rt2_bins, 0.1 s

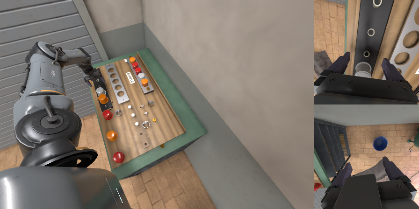R 363 -337 267, 0 0 -100, 0 -100 0, 94. L 149 830 81, 0 0 -100, 99 -15 0, 94. Base. Head 55 61. Camera 197 54 831, 27 40 -87, 82 -57 0

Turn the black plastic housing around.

0 128 128 128 128 128 128 0 128 128 127 128 128 128 0 128 128 128 128 128
